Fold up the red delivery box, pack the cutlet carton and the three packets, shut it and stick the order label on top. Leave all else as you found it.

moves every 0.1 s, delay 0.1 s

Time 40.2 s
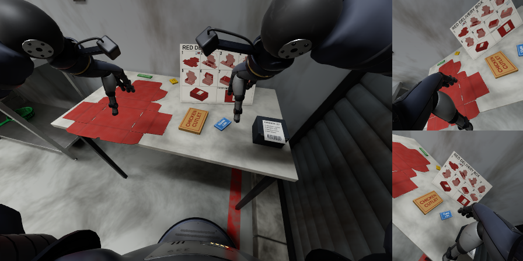C549 R526555326500600500506500600096t515488623i521606624m504606625r487607622l472604602e604520293 L442560338500600500494500400096t515512623i521394624m504394625r487393622l472396602e373546284

hold
R500498500 L500498500
R500494500e500494500 L500493500e500494500
R500487500e500487500 L500487500e500487500
R500482499e500482500 L500482500e500482500
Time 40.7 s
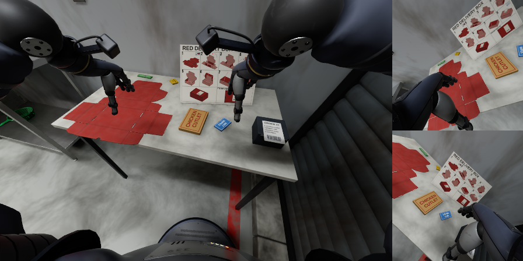C549 R526555326500600500506500600096t515488623i521606624m504606625r487607622l472604602e604521292 L442560338500600500493500400096t515512623i521394624m504394625r487393622l472396602e374547284

R500477499e500479500 L500478499e501479501
R500474500e499477500 L500475499e501477501
R500476500e499477500 L500476500e501477501
R500477500e500478500 L500477500e501478501
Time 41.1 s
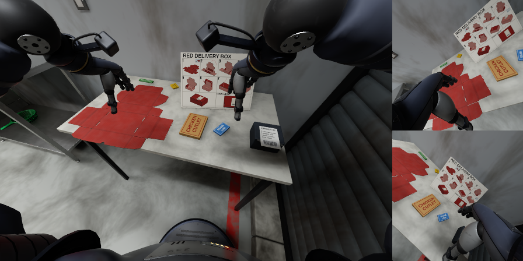C549 R526554326500600500506500600096t515488623i521606624m504606625r487607622l472604602e604521292 L442558338500600500494500400096t515512623i521394624m504394625r487393622l472396602e374547285

R500478500e500478500 L500478500e500479500
R500479500e500479500 L500479500e500479499
R500480499e500480500 L500480500e500479500
R500480499e500480500 L500480500e500480500
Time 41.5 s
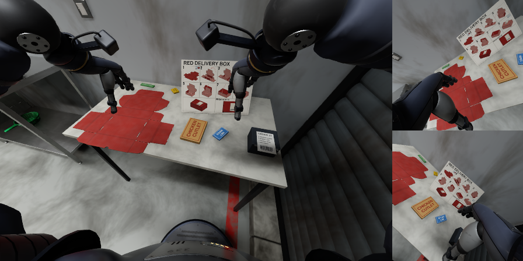C549 R526554326500600500506500600096t515488623i521606624m504606625r487607622l472604602e604521292 L442558338500600500493500400096t515512623i521394624m504394625r487393622l472396602e374547285

R500480500e500480500 L500480500e500480500
R500481500e500480500 L500481499e500480500
R500480500e500480500 L500480499e500480500
R500480500e500480500 L500480500e500480500
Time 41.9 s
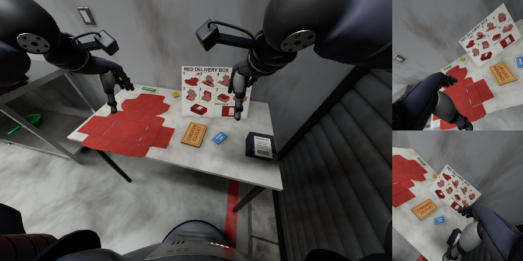C549 R526554326500600500506500600096t515488623i521606624m504606625r487607622l472604602e604521292 L442558338500600500493500400096t515512623i521394624m504394625r487393622l472396602e374547285

R500481500e500480500 L500481500e500480500
R500481500e500480500 L500481500e500480500
R500483500e501482500 L500483500e499481499
R500489500e501485501 L500488500e499484498
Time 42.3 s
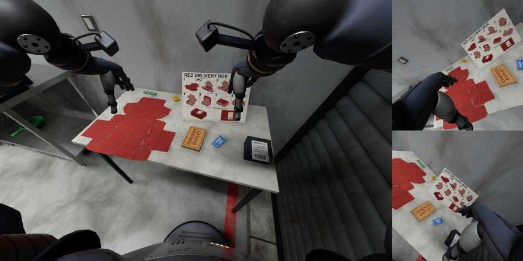C549 R526554326500600500506500600096t515488623i521606624m504606625r487607622l472604602e604521292 L442559338500600500493500400096t515512623i521394624m504394625r487393622l472396602e374547285

R500495500
hold
hold
hold
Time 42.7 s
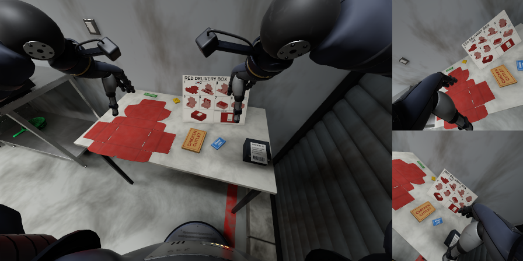C549 R526556326500600500506500600096t515488623i521606624m504606625r487607622l472604602e604520293 L442560338500600500494500400096t515512623i521394624m504394625r487393622l472396602e373547284

hold
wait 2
L502502501500501500500
L504505502500502501500
L506508503501503502500e504508507
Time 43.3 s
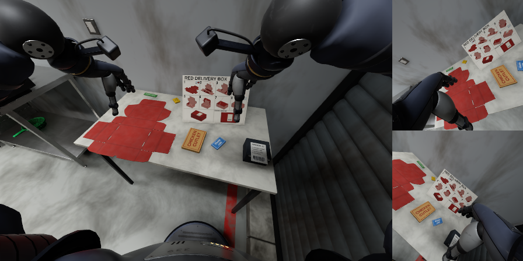C549 R526555326500600500506500600096t515488623i521606624m504606625r487607622l472604602e604520293 L443560338500600500493500400096t515512623i521394624m504394625r487393622l472396602e374547285

L509511504501504502500e506512510
L511515504501505502500e506513510
L512518505501506503500e508516510
L514520505501507503500e509522512
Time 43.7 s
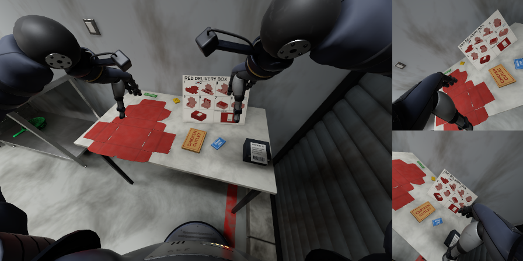C549 R526556326500600500506500600096t515488623i521606624m504606625r487607622l472604602e604520293 L446565340497600501487501401096t515512623i521394624m504394625r487393622l472396602e376551288

L516523504501508502500e509523510
L517525503502508501500e511529509
L518526502502508501500e512533508
L518528500502508500500e514536505
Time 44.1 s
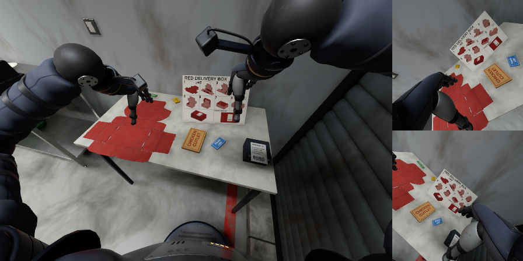C549 R526555326500600500506500600096t515488623i521606624m504606625r487607622l472604602e604520293 L453575342494600504476502403096t515512623i521394624m504394625r487393622l472396602e380562293

L518529499502507499500e515537502
L517529498502506499500e514541498
L516529497502505498500e516543494
L514529495501504497500e516544489
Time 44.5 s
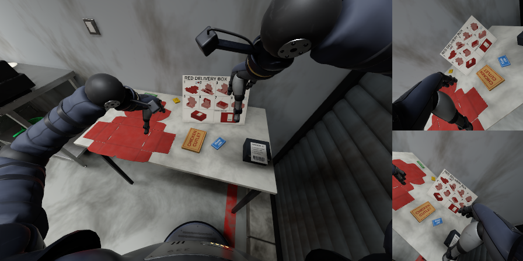C549 R526555326500600500506500600096t515488623i521606624m504606625r487607622l472604602e604520293 L461588342495600507465505406096t515512623i521394624m504394625r487393622l472396602e386579294

L512529493501503497500e516543485
L509529492501501497500e516542480
L505528491501499498500e516540476
L502526491500498498500e515537473
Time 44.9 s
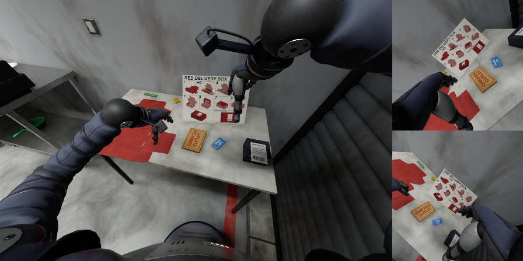C549 R526555326500600500506500600096t515488623i521606624m504606625r487607622l472604602e604520293 L466601339500600509462508408096t515512623i521394624m504394625r487393622l472396602e393598287

L499525490500497498500e515534471
L497525490499496499500e514531470
L495524489499496499500e513526469
L493521489499496500500e512522469
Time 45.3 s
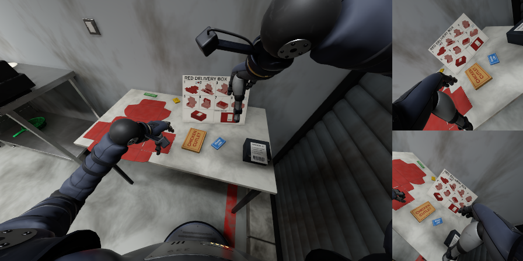C549 R526555326500600500506500600096t515488623i521606624m504606625r487607622l472604602e604520293 L466613335503600508466509406096t515512623i521394624m504394625r487393622l472396602e400613274

L492519489499496500500e511518471
L493517490499495500500e510514474
L493515491498496501500e509511478
L493512492498497501500e507508483
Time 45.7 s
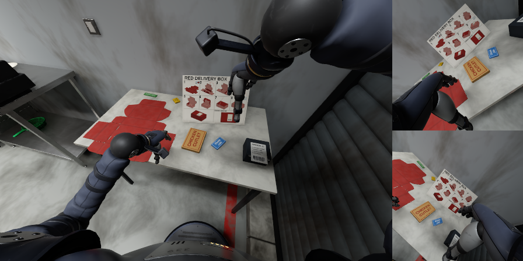C549 R526555326500600500506500600096t515488623i521606624m504606625r487607622l472604602e604520293 L463621331503600507472508404096t515512623i521394624m504394625r487393622l472396602e405621261

L494509494499497501500e505506487
L497506496e504504491
hold
hold
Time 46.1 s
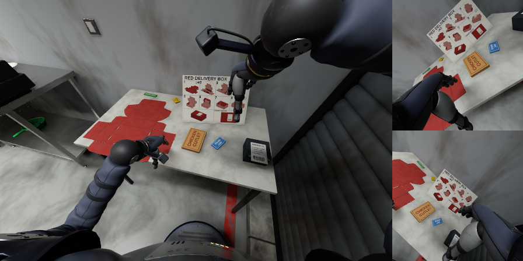C549 R526555326500600500506500600096t515488623i521606624m504606625r487607622l472604602e604520293 L461625328502600505476506403096t515512623i521394624m504394625r487393622l472396602e407624255

hold
L499500500
R500501500500499500500
R498503500500498500500
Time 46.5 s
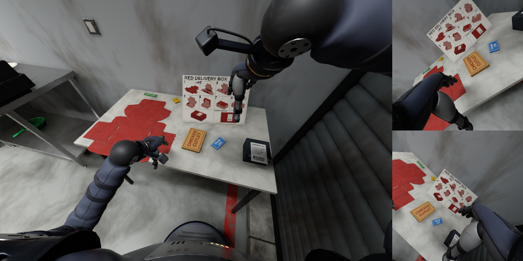C549 R526555326500600500506500600096t515488623i521606624m504606625r487607622l472604602e604520293 L460626328501600505476506403096t515512623i521394624m504394625r487393622l472396602e407624255

R497505501500497500500e499508505
R496507501500496500500e499513507
R495509502500495501500e499517508
R494511502500494501500e500519508
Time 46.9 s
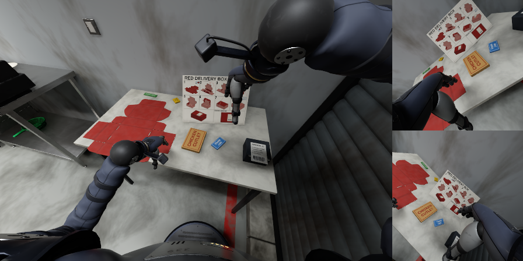C549 R525558327500600500501500600096t515488623i521606624m504606625r487607622l472604602e604523294 L460626328501600505476506403096t515512623i521394624m504394625r487393622l472396602e407624254

R493513502500493501500e499522509
R492514502500492501500e498527510
R492515502500491501500e498529509
R492516502500491502500e498533508
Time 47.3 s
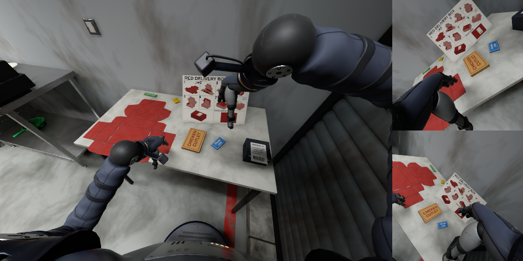C549 R521564328499600500490500599096t515488623i521606624m504606625r487607622l472604602e604533298 L460626328501600505476506403096t515512623i521394624m504394625r487393622l472396602e407624254

R492517502501492503500e498537507
R492519502501492504500e497540505
R492519502501492504500e499541502
R494519503502492504500e498544499
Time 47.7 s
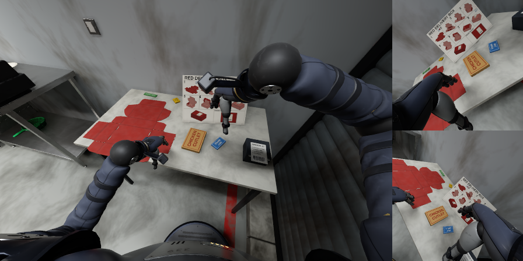C549 R517571329494600500477498597096t515488623i521606624m504606625r487607622l472604602e603549301 L460626328501600505476506403096t515512623i521394624m504394625r487393622l472396602e407624255

R496519503502493504500e498547496
R498520502502495504500e497548493
R500521502503496504500e496548489
R502522503503497504500e496548485
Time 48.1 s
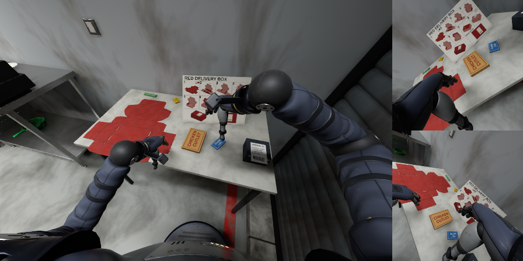C549 R516580330487599502468494595096t515488623i521606624m504606625r487607622l472604602e601569300 L460626328501600505476506403096t515512623i521394624m504394625r487393622l472396602e407624254

R504522503502499504500e495547482
R508523502502500503500e495545478
R511524501502501502500e496543474
R514525501502503502500e496541470
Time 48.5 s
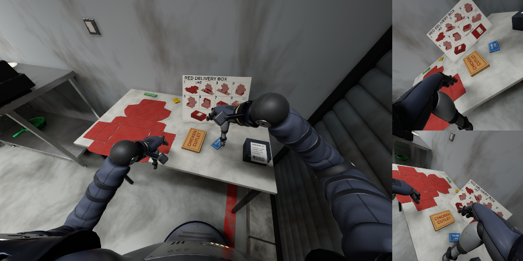C549 R518590331482598506467489594096t515488623i521606624m504606625r487607622l472604602e600590292 L460626328501600505476506403096t515512623i521394624m504394625r487393622l472396602e407624254

R516526500502504501500e495538468
R518526498501504499500e495534467
R520526497500505498500e495530466
R522527496500506497500e495527465
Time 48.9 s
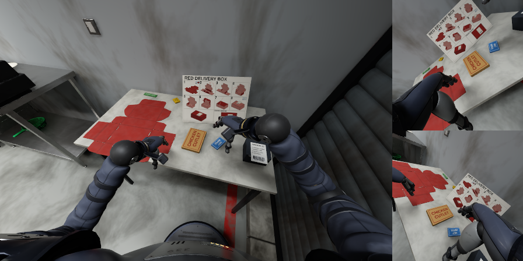C549 R526602331482598509472487595096t515488623i521606624m504606625r487607622l472604602e598607278 L460626328502600505476506403096t515512623i521394624m504394625r487393622l472396602e407624254

R523527494500505497500e496524465
R523525493499505496500e496520466
R523523492499506495500e495516468
R522522491499505495500e496513470
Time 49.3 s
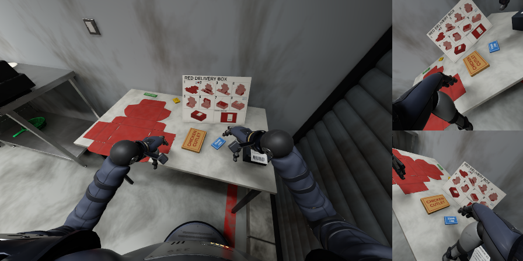C549 R536613329488599509480489597096t515488623i521606624m504606625r487607622l472604602e596618262 L460626328502600505476506403096t515512623i521394624m504394625r487393622l472396602e407624254

R520520490498504495500e496511472
R518518490498504495500e496508476
R516515491498504496500e498506479
R514513492498503496500e498505482
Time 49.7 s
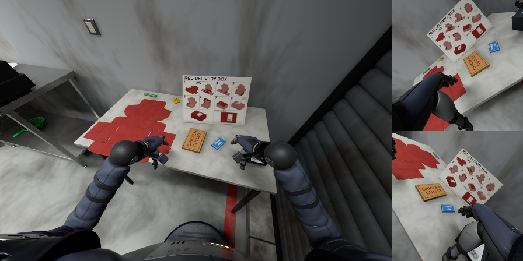C549 R545622324495600507486492599096t515488623i521606624m504606625r487607622l472604602e594623250 L460626328501600505476506403096t515512623i521394624m504394625r487393622l472396602e407624254

R512510493499502497500e498503485
R508507495499502498500e499503490
R505504497e499501495
hold
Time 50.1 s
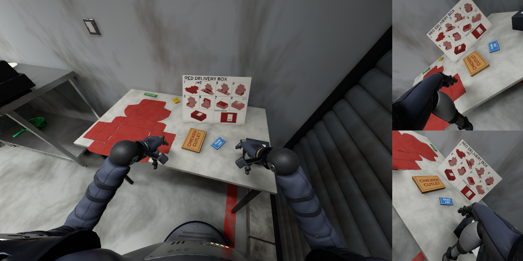C549 R550626322499600505489495599096t515488623i521606624m504606625r487607622l472604602e593624243 L460626328501600505476506403096t515512623i521394624m504394625r487393622l472396602e407624255

R500500500500500499500
hold
hold
B500500501
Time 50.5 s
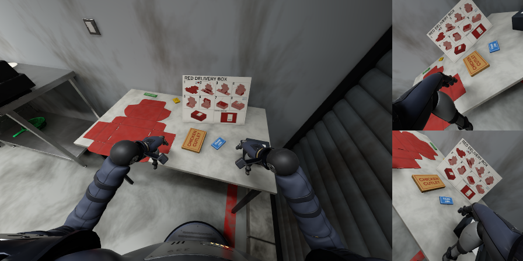C549 R550626322500600505489495599096t515488623i521606624m504606625r487607622l472604602e593624242 L460626328501600505476506403096t515512623i521394624m504394625r487393622l472396602e407624254

B500500505
B500500512
B500500521
B500500529
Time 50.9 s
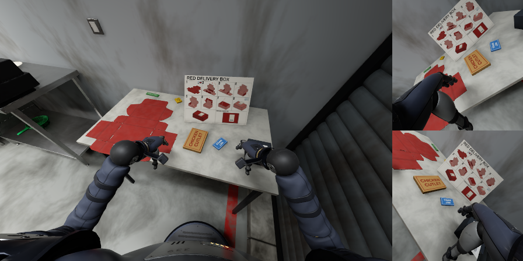C549 R550626322500600505489495599096t515488623i521606624m504606625r487607622l472604602e593624242 L460626328501600505476506403096t515512623i521394624m504394625r487393622l472396602e407624255

B500500537
B500500543
R499500500 L499500499 B500500549
B500500555
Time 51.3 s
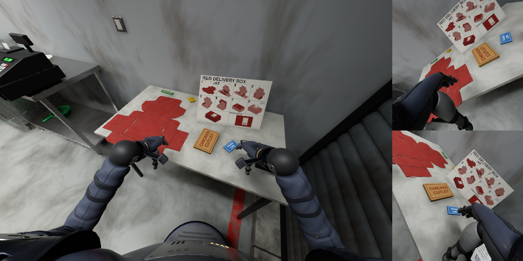C549 R550626322500600505489495599096t515488623i521606624m504606625r487607622l472604602e594624241 L460626328501600505476506403096t515512623i521394624m504394625r487393622l472396602e407624256

B500500561
B500500566
L500500500500499500500 B500500571
B500500574
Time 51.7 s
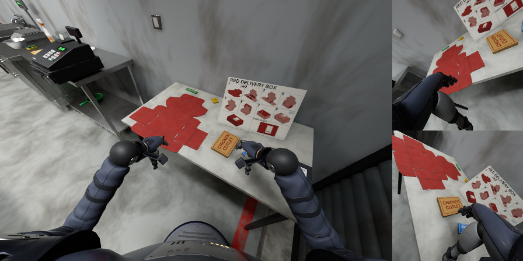C549 R550626322500600505489495599096t515488623i521606624m504606625r487607622l472604602e594624240 L460626327501600505476506403096t515512623i521394624m504394625r487393622l472396602e407624257

B500500577
B500500579
B500500581
B500500582
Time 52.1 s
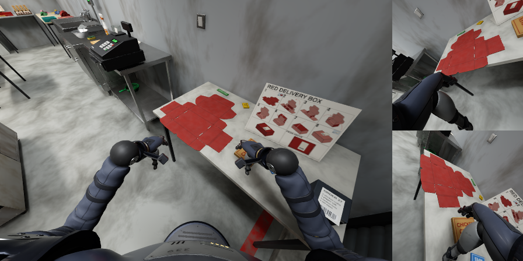C549 R550626322500600505489495599096t515488623i521606624m504606625r487607622l472604602e594624240 L460626327501600505477506403096t515512623i521394624m504394625r487393622l472396602e408624257

B500500583
B500500582
B500500580
B500500578
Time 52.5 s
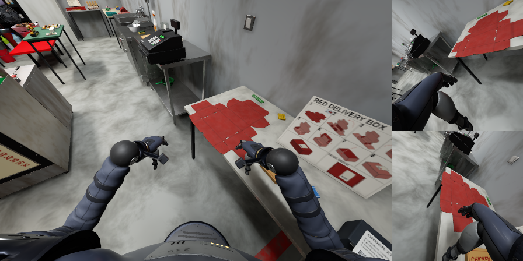C549 R550626322500600505489495599096t515488623i521606624m504606625r487607622l472604602e594624240 L460626327501600505477506403096t515512623i521394624m504394625r487393622l472396602e408624257

B500500575
B500500571
B500500566
B500500562
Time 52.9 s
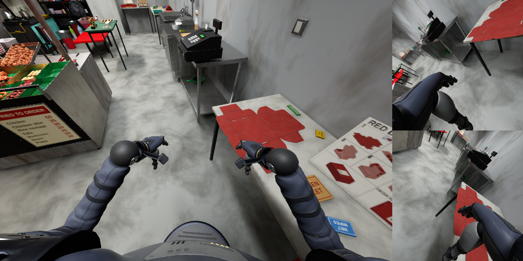C549 R550626322500600505489495599096t515488623i521606624m504606625r487607622l472604602e594624240 L460626327502600505477506403096t515512623i521394624m504394625r487393622l472396602e408624256

B500500556
B500500550
B500500543
B500500537
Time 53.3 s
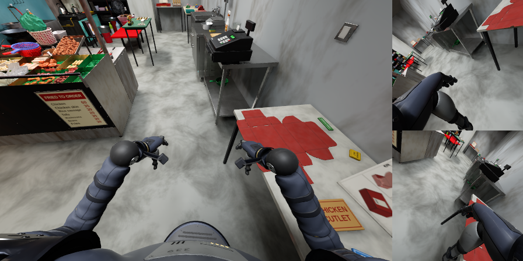C549 R550626322500600505489495599096t515488623i521606624m504606625r487607622l472604602e594624241 L460626327502600505477506403096t515512623i521394624m504394625r487393622l472396602e407624256

B500500530
B500500522
R501500500 B500500514
R502500499 L501500500500501500500
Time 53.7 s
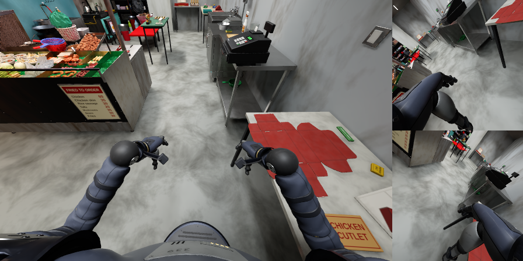C549 R550626322500600505489495599096t515488623i521606624m504606625r487607622l472604602e593624242 L460626327502600505477506403096t515512623i521394624m504394625r487393622l472396602e407624255

R501500499 B503500501
B509500499
B517500499
L500501503 B526500500
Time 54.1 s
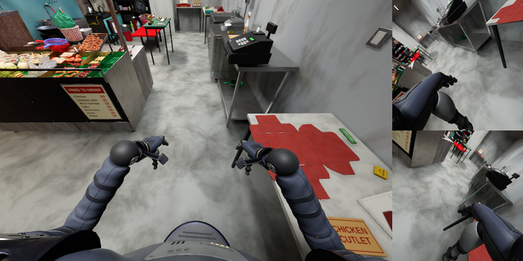C549 R550626322500600505489495599096t515488623i521606624m504606625r487607622l472604602e593624242 L460626328502600506476506403096t515512623i521394624m504394625r487393622l472396602e407624254

B533500500
B540500500
B546500500
B551500500
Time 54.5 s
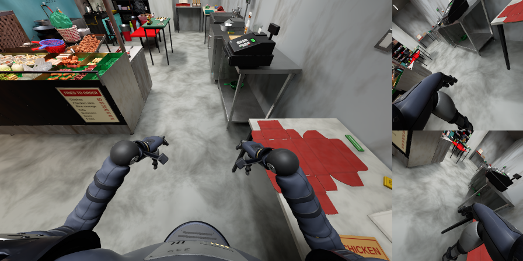C549 R550626322500600505489495599096t515488623i521606624m504606625r487607622l472604602e593624240 L460626328502600506476506403096t515512623i521394624m504394625r487393622l472396602e407624252

B556500500
B561500500
B565500500
B567500500
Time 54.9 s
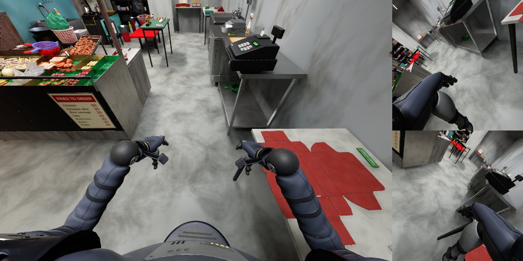C549 R550626322500600505489495599096t515488623i521606624m504606625r487607622l472604602e593624239 L460626328502600506476506403096t515512623i521394624m504394625r487393622l472396602e407624251

B569500500
B570500500
B570500500
B569500500
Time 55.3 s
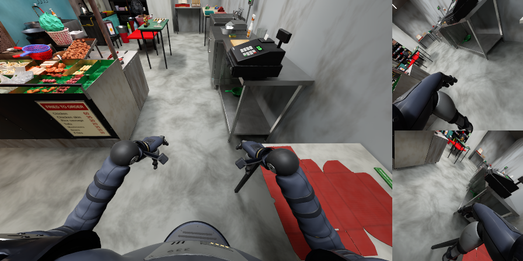C549 R550626321500600505489495599096t515488623i521606624m504606625r487607622l472604602e593624238 L460626328502600505476506403096t515512623i521394624m504394625r487393622l472396602e406624251

B567500500
B565500500
B561500500
B557500500
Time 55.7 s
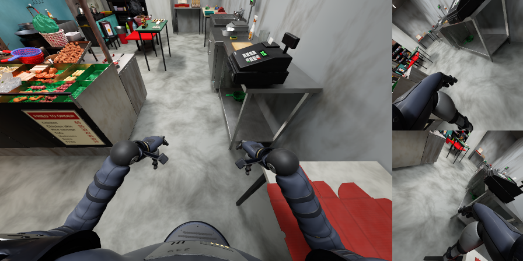C549 R550626321500600505489495599096t515488623i521606624m504606625r487607622l472604602e593624239 L460626328502600505476506403096t515512623i521394624m504394625r487393622l472396602e406624251

B552500500
B546500500
B539500500
B533500500
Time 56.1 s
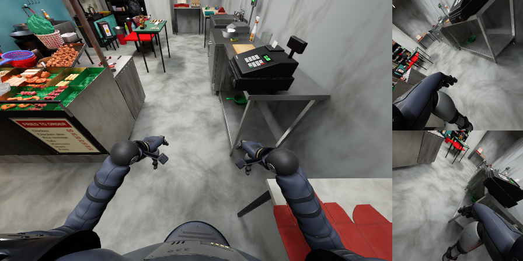C549 R550626321500600505489495599096t515488623i521606624m504606625r487607622l472604602e593624240 L460626327502600505476505403096t515512623i521394624m504394625r487393622l472396602e407624252

B526500500
B518500500
B510500500
hold
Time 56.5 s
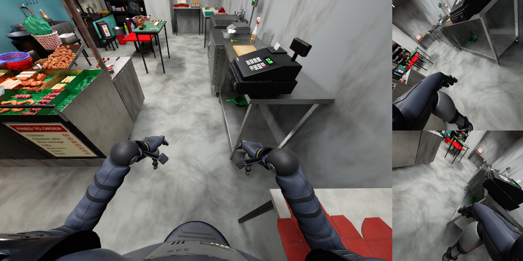C549 R550626321500600505489495599096t515488623i521606624m504606625r487607622l472604602e593624241 L460626327502600505476505403096t515512623i521394624m504394625r487393622l472396602e407624253

B500500495
B499500488
B500500480
L501500501 B500500473
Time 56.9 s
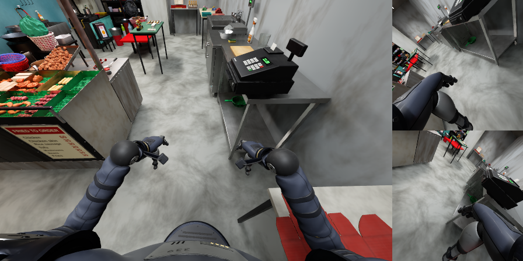C549 R550626322500600505489495599096t515488623i521606624m504606625r487607622l472604602e593624243 L460626328502600505476506403096t515512623i521394624m504394625r487393622l472396602e407624254

R501500500 B500500466
B500500460
R501500499 B500500454
R501500500 L501500500 B500500448
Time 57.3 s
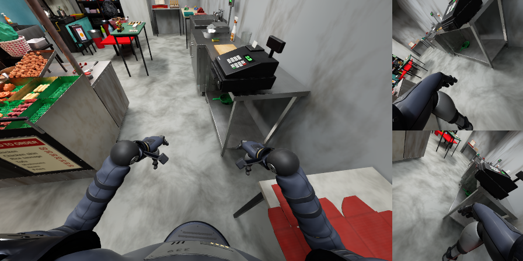C549 R550626321500600505489495599096t515488623i521606624m504606625r487607622l472604602e593624244 L460626328502600505476506403096t515512623i521394624m504394625r487393622l472396602e406624253

B500500442
B500500438
B500500433
B500500429
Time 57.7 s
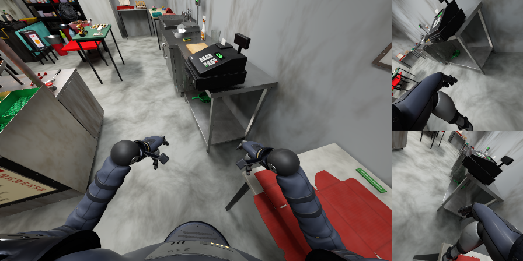C549 R550626321500600505489495599096t515488623i521606624m504606625r487607622l472604602e593624244 L461626328502600505476506403096t515512623i521394624m504394625r487393622l472396602e406624252

B500500426
B500500423
B500500421
L501499500 B500500419
